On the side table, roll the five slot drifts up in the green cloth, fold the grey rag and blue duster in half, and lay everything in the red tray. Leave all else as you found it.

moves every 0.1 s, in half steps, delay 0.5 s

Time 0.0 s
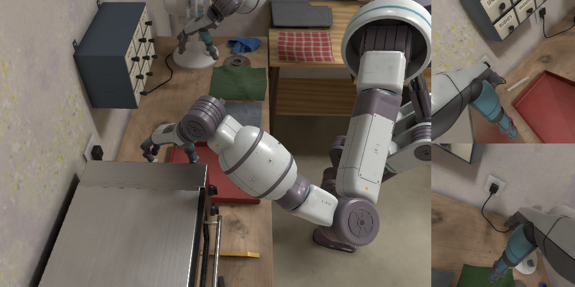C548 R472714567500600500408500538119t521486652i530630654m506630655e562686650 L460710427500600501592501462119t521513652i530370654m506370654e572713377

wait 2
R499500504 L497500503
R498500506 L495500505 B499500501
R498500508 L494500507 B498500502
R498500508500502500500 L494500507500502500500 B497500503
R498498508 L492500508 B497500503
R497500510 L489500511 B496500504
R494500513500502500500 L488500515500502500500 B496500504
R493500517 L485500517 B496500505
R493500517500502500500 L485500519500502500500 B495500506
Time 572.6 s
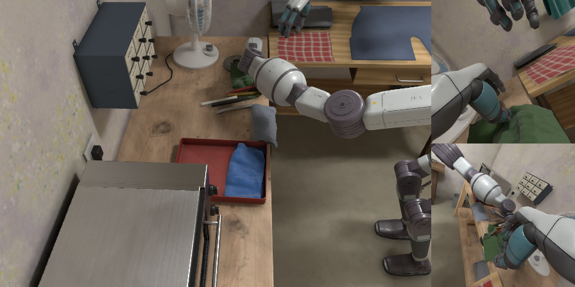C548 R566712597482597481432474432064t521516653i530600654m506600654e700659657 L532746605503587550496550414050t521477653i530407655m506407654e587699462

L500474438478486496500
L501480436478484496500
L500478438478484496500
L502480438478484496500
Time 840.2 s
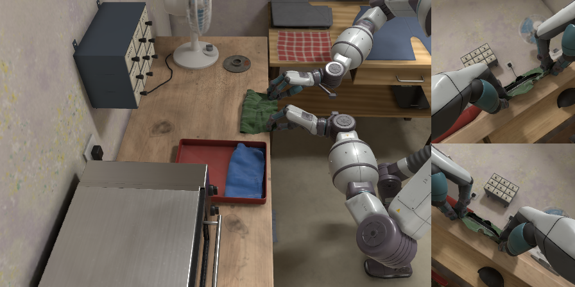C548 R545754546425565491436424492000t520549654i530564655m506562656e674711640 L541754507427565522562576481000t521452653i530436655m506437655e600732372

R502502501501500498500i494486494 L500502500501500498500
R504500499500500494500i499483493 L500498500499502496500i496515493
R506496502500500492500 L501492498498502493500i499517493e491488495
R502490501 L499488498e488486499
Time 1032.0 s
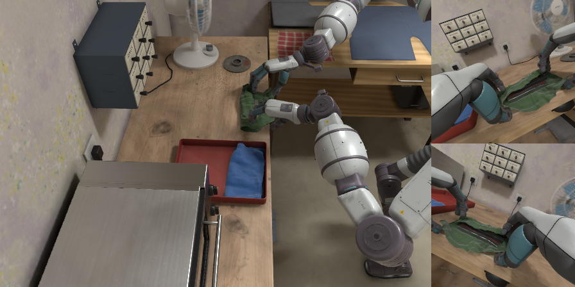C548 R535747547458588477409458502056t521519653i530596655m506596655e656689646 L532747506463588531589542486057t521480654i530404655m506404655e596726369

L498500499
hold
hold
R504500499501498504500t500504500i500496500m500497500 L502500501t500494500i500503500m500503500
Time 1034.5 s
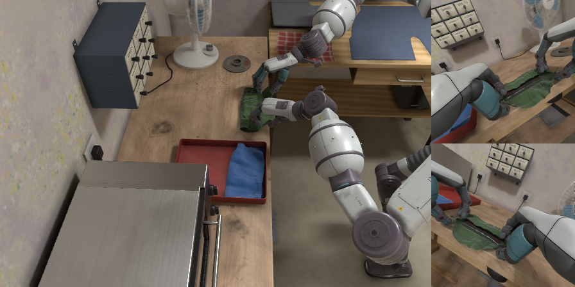C548 R537746546464590476408462494027t522534653i530582655m506582654e655684647 L534747506475592529591533476027t521465653i530418655m506418654e591720368

R502504501504496486500t500504500i500494500m500495500 L502502501495506488500t500496500i500505500m500504500
R501502502504496485500t500504500i500494500m500495500 L502502501495506486500t500495500i500505500m500504500
R502502501502496484500t499504500i500494500m500495500 L502500501495506486500t500496500i500505500m500504500
R502500501502496484500t499504500i500494500m500495500 L502500499495506488500t500495500i500505500m500505500
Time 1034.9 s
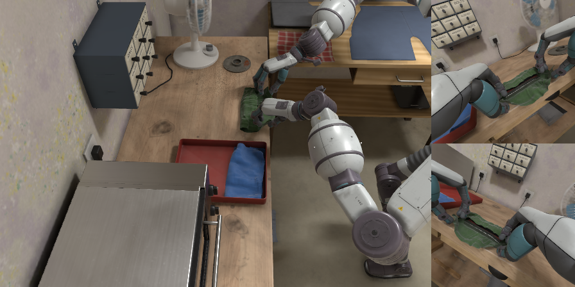C548 R538747547470592476406467491014t522540653i530575655m506576655e654683648 L535748506479594528591529472016t521460653i530424655m506423654e591718368

R502500501504496485500t500504500i500493499m500494500 L502502499495504488500t500495500i500506500m500505500
R502500501503496488500t500505500i500494499m500494500 Lt500495500i500506500m500505500
R502502499502498492500t500505500m500494500 L500498500499502498500t500495500i500506499m500505500
R500500500t500507500 Lt500493499m500505500
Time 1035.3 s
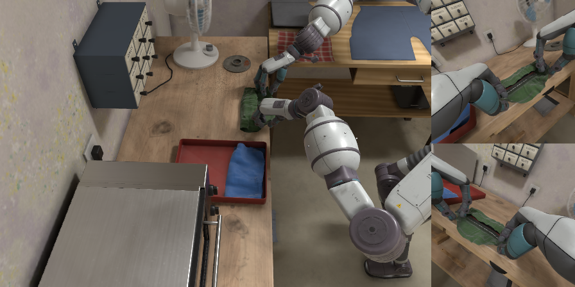C548 R539748547480595477403477488003t522545653i530568655m506570655e651680647 L536748506488596525592520467005t521454653i530430655m506428654e588715368

Rt501507498i500494498m500498499 Lt500496499i500504499m500505500
Rt502515495i499489496m500496498 Lt501493498i500507498m500501499
Rt503523491i499483493m501492496 Lt502484495i499513496m501503498
Rt503526490i498482493m501492496 Lt503476491i499517493m501506496
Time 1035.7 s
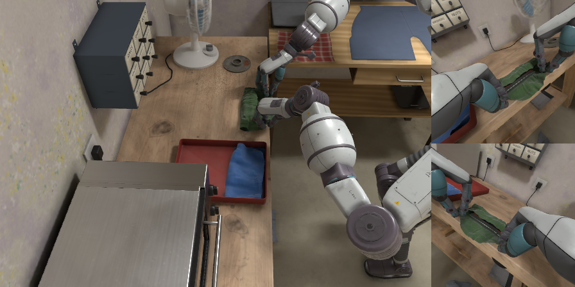C548 R539748547489597479402485485000t521547654i530564655m506563655e648679647 L536749505494597523593514465000t521451654i530434656m506433654e586713369

Lt503474490i498518493
hold
hold
hold
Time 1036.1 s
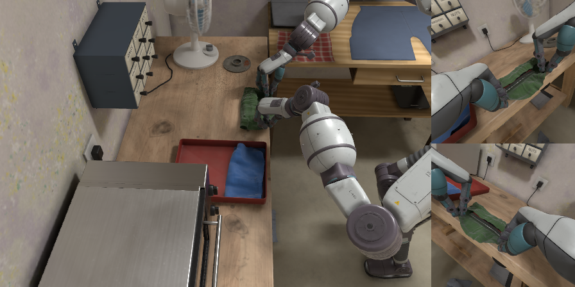C548 R539748547490597479402486485000t521548654i530564655m505561655e648679647 L536749505494597523592514464000t520451654i530435656m506437655e586713368

hold
hold
hold
hold
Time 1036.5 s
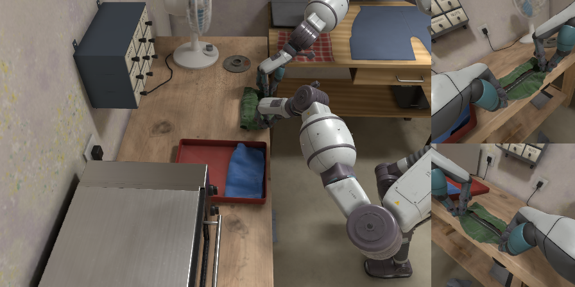C548 R539748547489597479402486485000t520549654i527564655m506560654e648679647 L536749505494597523592514464000t519450654i527435655m506437654e586713368

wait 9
Li502518493
hold
hold
hold
R495496505499502496500 L497494497499496496500
R487490509498506493500 L491488494498494491500e487484503
R482488512498508491500 L488484492499494489500
R482488512499510489500 L486486492499492489500
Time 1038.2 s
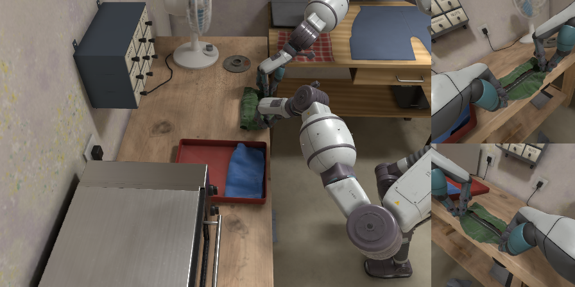C548 R539748547489597479402486485000t520549654i527564655m506560654e648679647 L536749505494597523592514464000t519450654i531437655m506437654e586713368

R481488509499512487500 L483486495499492487500
R479488507500514485500 L480486499498494485500
R478490504500514484500 L477486500498496483500
R478492506498514483500e466492489 L477488500498496483500
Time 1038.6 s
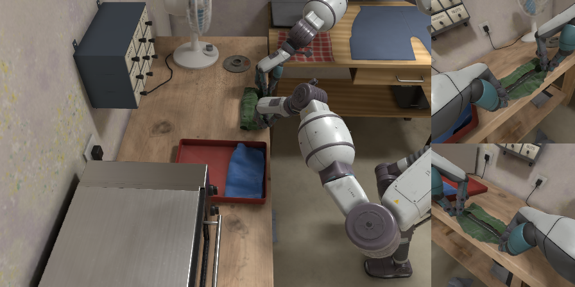C548 R538747548493597478401490489000t520549654i527564655m506560654e646678646 L535747504498598522594509467000t520450654i531437655m506437654e584711369

R480496505498514483500 L478494498496496484500
R480498505498516483500 L477496500498494485500
R481502503498518485500 L477502502498494483500
R481504503498516485500 L479506502498496483500
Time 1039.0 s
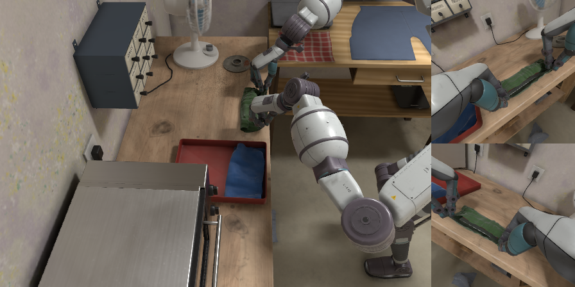C548 R534744550501597478400501498000t520549654i527564655m506560654e641678645 L531744504507597521596499471000t520450654i531437655m506437654e581708372

R482506504496514484500 L479508501498496485500e485488517
R484508504495512486500 L481508501497496487500
R486510505495510486500 L483510502495498486500
R487510503497510487500 L485512502495498486500
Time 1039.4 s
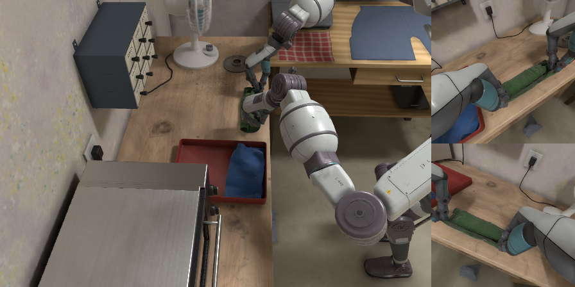C548 R530744551510596475401513509000t520549654i527564655m506560654e634677642 L527743504519596520596487475000t520450654i531437655m506437654e577707375

R489508503498508491500 L485508500498498491500
R491506502500504494500 L489506501499500496500
R493504502499502496500 L492506500499500496500
R494502500499502496500 L492504500
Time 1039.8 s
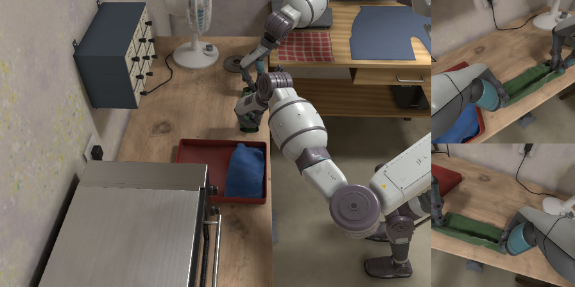C548 R527745551518594470404524517000t520549654i527564655m506560654e630678640 L524745504529594518594475477000t520450654i531437655m506437654e574705379

L494502500499500498500
hold
L500500500
hold
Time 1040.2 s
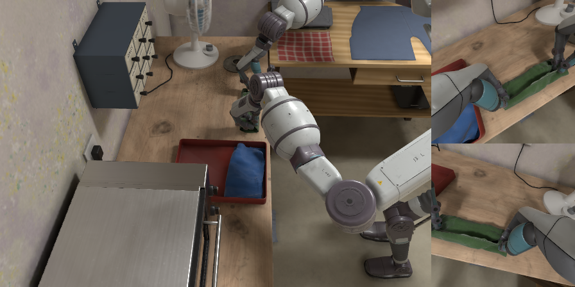C548 R525747551522592468407530521000t520549654i527564655m506560654e627679638 L521747504534593517593470478000t520450654i531437655m506437654e573705382

hold
hold
hold
hold
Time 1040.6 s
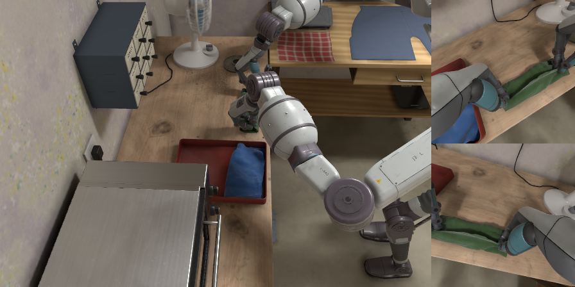C548 R525747552523592468407531521000t520549654i527564655m506560654e626679638 L521747504535592516593469478000t520450654i531437655m506437654e573705383

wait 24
R496500501 L496500499
R494500500 L492500500
R492500500 L487500501
R489500501501500498500 L487500501501500498500
R489500501 L489500501
R491502502 L489500501
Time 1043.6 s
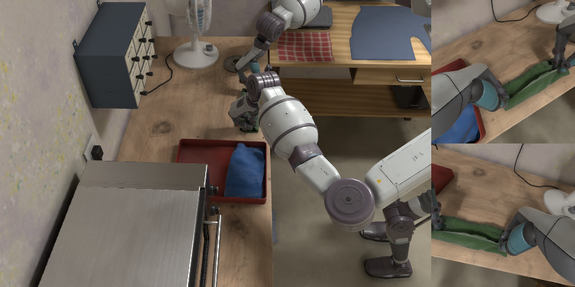C548 R524747552523592468407531521000t520549654i527564655m506560654e626679638 L520747504535592516593469478000t520450654i531437655m506437654e573705383

R491502502 L490500499
R491500502 L490500499
R491500502499500498500 L489500501
R491500502 L489500501
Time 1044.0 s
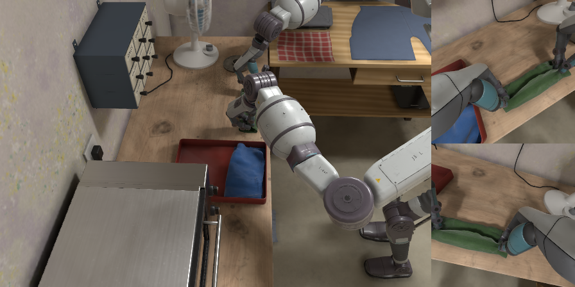C548 R522747552524592468407531521000t520549654i527564655m506560654e624679637 L518747504536592517592468478000t520450654i531437655m506437654e572704384

R489500501 L488502499
R490500499 L490502499
L494500500
hold
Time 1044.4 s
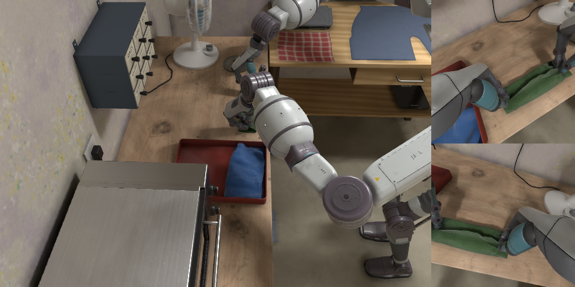C548 R521747552524591468408532521000t520550654i527564655m506560654e623680636 L516747505536592517592468478000t520450654i531437655m506437654e572704385

hold
hold
R498496501 L498496499501500498500
R495494503 L496492499
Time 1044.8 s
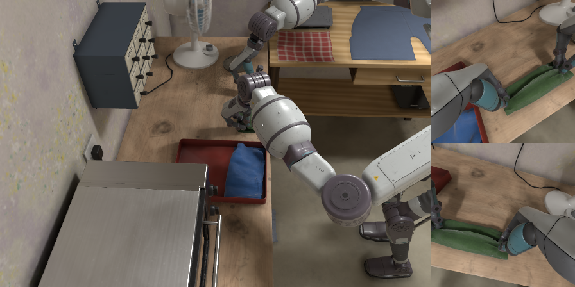C548 R519747552525591468408533521000t520550654i527565655m506560654e622680635 L514747505536592517592468478000t520450654i531437655m506437654e571704386

R495490503 L496490501
R495490503 L496490501498498499500
R493494502 L492494500
R489498501501502498500 L489498501499500498500
R489500501e489494495 L489500501
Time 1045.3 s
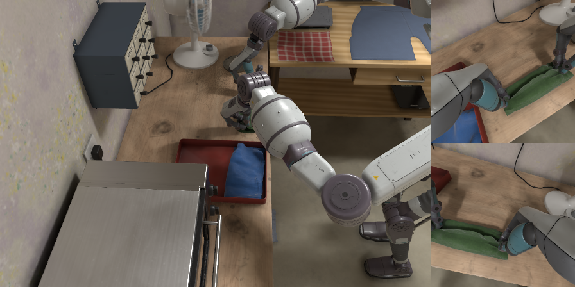C548 R519746552525591468408532521000t520550654i527565655m506560654e622680635 L514747505536592517592468478000t520450654i531437655m506437654e571704386

R487500501e491492495 L487500501
R489500501 L489500501
R489500501 L489498501
R489502501501500498500 L490500499
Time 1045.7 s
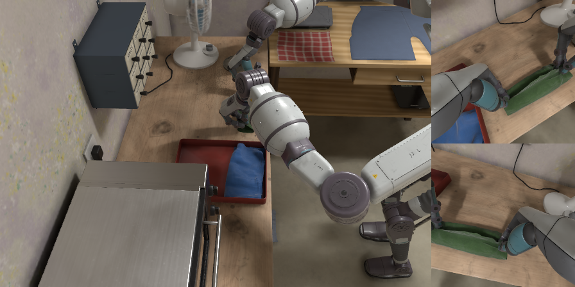C548 R518745553525591468408533521000t520550654i527565655m506560654e621680635 L512745505537592517592467479000t520450654i531437655m506437654e570703387

R489500501 L490500499501500498500
R494500500
L496500499
hold
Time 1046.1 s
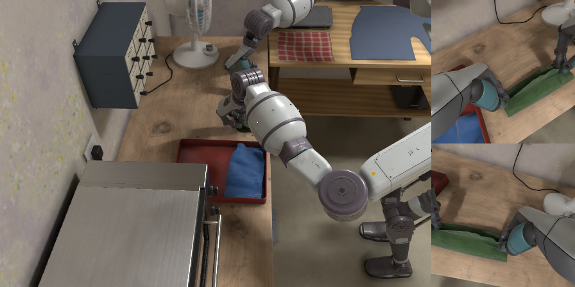C548 R515745553525591467408533522000t520550654i527565655m506560654e619679634 L510745505538591516592466479000t520450654i531437655m506437654e569702389

hold
hold
R494502500499498498500 L494500500
R489502501499496498500 L489502501498500499500
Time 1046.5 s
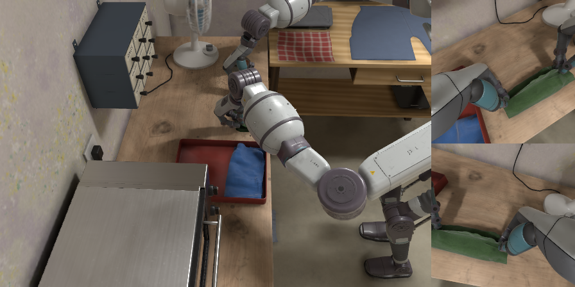C548 R513745553526591468409534522000t520550654i527565655m506560654e618679633 L509745505539591516591465479000t520450654i531437655m506437654e569702389

R485502500 L487502501
R485500500500496500500 L487502501
R487500501499496498500 L487500501
R487500501499496498500 L487500501e492490506
